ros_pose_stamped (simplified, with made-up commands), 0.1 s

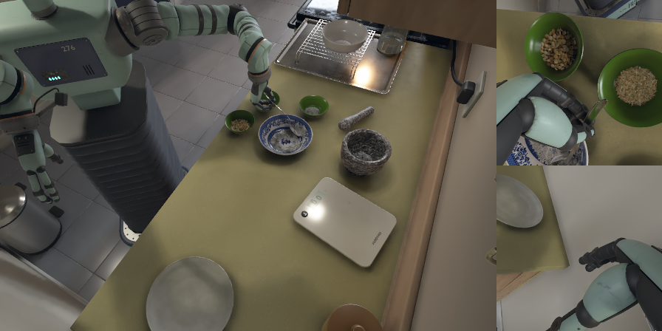R 467 19 235, 0 0 -100, 100 0 0, 81, tips 13 -10 103, 18 89 104, 3 90 105. L 202 561 81, -12 67 -74, -31 68 67, 0, tips 12 -33 103, 19 -42 104, 3 -44 104. Camera 919 364 771, -58 9 -81, 21 98 -5
right_pose: {position: {x: 0.4672, y: 0.0192, z: 0.2350}, orientation: {x: -0.707, y: -0.707, z: 0.002, w: 0.000}}
right_gripper: {position: 0.0806}
right_thumb: {thumb_x: 0.0126, thumb_y: -0.0103, thumb_z: 0.1033}
right_index: {index_x: 0.0178, index_y: 0.0890, index_z: 0.1043}
right_middle: {middle_x: 0.0034, middle_y: 0.0896, middle_z: 0.1053}
left_pose: {position: {x: 0.2022, y: 0.5612, z: 0.0806}, orientation: {x: -0.167, y: 0.917, z: 0.363, w: 0.000}}
left_gripper: {position: 0.0000}
left_thumb: {thumb_x: 0.0119, thumb_y: -0.0334, thumb_z: 0.1035}
left_index: {index_x: 0.0187, index_y: -0.0424, index_z: 0.1042}
left_middle: {middle_x: 0.0033, middle_y: -0.0444, middle_z: 0.1044}

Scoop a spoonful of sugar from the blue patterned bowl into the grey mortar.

right_pose: {position: {x: 0.4670, y: 0.0194, z: 0.2351}, orientation: {x: -0.707, y: -0.708, z: 0.002, w: 0.000}}
left_pose: {position: {x: 0.2054, y: 0.5546, z: 0.0814}, orientation: {x: -0.171, y: 0.884, z: 0.434, w: -0.022}}
left_thumb: {thumb_x: 0.0146, thumb_y: -0.0558, thumb_z: 0.0926}
left_index: {index_x: 0.0174, index_y: -0.0344, index_z: 0.1002}
left_middle: {middle_x: 0.0039, middle_y: -0.0364, middle_z: 0.1002}
